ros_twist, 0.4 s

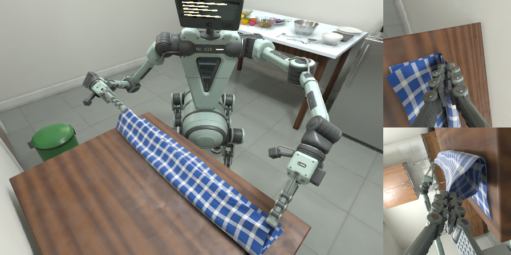R 442 -350 837, 67 73 -15, -43 22 -88, 1. L 896 115 848, 61 -51 -61, 42 -44 79, 2. Camera 1164 -86 1339, -77 1 -63, -1 100 2

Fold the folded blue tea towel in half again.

right_twist: {linear: {x: -0.024, y: 0.035, z: -0.032}, angular: {x: -0.52, y: -0.41, z: 0.13}}
right_gripper: {position: 0.000}
left_twist: {linear: {x: -0.024, y: 0.034, z: -0.039}, angular: {x: 0.00, y: 0.04, z: -0.05}}
left_gripper: {position: 0.000}
